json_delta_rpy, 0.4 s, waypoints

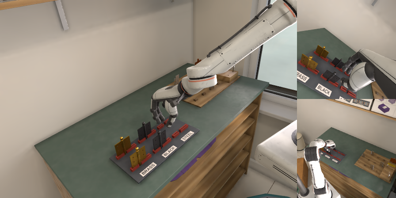R 454 410 134, 11 2 -99, 97 23 11, 23, tips 21 44 176, 33 89 178, 9 89 178, -14 56 90, -31 57 82. Base. Camera -154 782 671, 76 -39 -51, -51 -85 -11

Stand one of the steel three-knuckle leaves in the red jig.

{"arm": {"position": {"x": 59.7, "y": -132.3, "z": 0.4}, "rotation": {"roll": 0.1, "pitch": 0.5, "yaw": 0.1}, "thumb": {"thumb_x": -0.1, "thumb_y": 0.2, "thumb_z": 0.0}, "index": {"index_x": -0.1, "index_y": -0.2, "index_z": 0.0}, "middle": {"middle_x": 0.0, "middle_y": -0.2, "middle_z": 0.0}, "ring": {"ring_x": 0.0, "ring_y": 0.0, "ring_z": 3.0}, "little": {"little_x": 1.3, "little_y": -1.4, "little_z": 2.7}}, "base": {"forward": -0.2, "left": 0.2, "turn_left": 0.0}}
